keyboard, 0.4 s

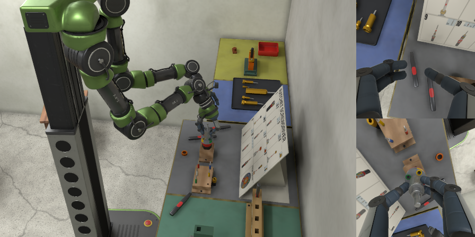R 112 1222 1441, -2 100 1, -88 -2 47, 21, tips 0 -20 145, 12 18 146, -12 19 146. L 168 1240 1635, 57 82 -2, -4 0 -100, 32, tips 0 25 130, 12 -24 131, -12 -24 131. Base. Camera 2223, -1 62 78, 100 2 0

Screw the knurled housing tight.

R> r1 s1 e35 x15 thumb 0 2 -1 middle 0 -1 0
